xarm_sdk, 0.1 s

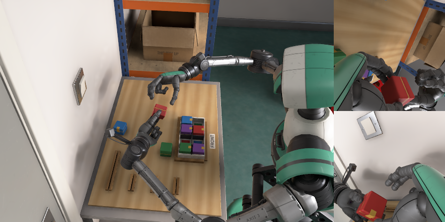R 558 -76 228, 4 90 -43, 96 9 27, 61, tips 15 9 125, 24 85 126, 6 85 125, -10 40 66, -21 39 59. L 562 -11 201, -35 -88 30, -30 42 86, 39, tips 15 -18 124, 24 -72 126, 7 -73 125, -10 -42 56, -22 -42 51. Base. Camera 345 778 1016, 16 -70 -70, -97 -23 1
right.set_servo_cartesian([557.9, -76.0, 228.1, 147.2, -59.5, 124.5])
right.set_gripper_position(538)
right.move_thumb(14.9, 8.8, 124.9)
right.move_index(23.9, 84.6, 125.8)
right.move_middle(6.4, 84.5, 125.4)
right.move_ring(-9.8, 40.5, 66.0)
right.move_little(-21.0, 39.1, 59.3)
left.set_servo_cartesian([561.6, -11.1, 200.6, 70.5, -24.2, -13.6])
left.set_gripper_position(349)
left.move_thumb(15.4, -18.2, 124.4)
left.move_index(24.1, -72.5, 125.8)
left.move_middle(6.7, -72.7, 125.2)
left.move_ring(-10.4, -41.9, 56.1)
left.move_little(-22.0, -41.8, 50.9)
base.move(0.0, 0.0, 0.0)

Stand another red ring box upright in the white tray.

right.set_servo_cartesian([557.4, -71.9, 226.8, 147.0, -59.3, 124.7])
right.set_gripper_position(537)
right.move_thumb(15.0, 8.5, 124.9)
right.move_index(23.9, 83.7, 125.8)
right.move_middle(6.4, 83.1, 125.5)
right.move_ring(-9.9, 40.7, 65.3)
right.move_little(-21.6, 39.2, 58.9)
left.set_servo_cartesian([561.5, -11.4, 200.2, 70.7, -24.4, -13.8])
left.set_gripper_position(221)
left.move_thumb(15.9, -29.9, 122.5)
left.move_index(22.6, -66.3, 124.7)
left.move_middle(6.5, -66.7, 123.8)
left.move_ring(-10.2, -41.7, 56.6)
left.move_little(-21.5, -41.8, 50.8)
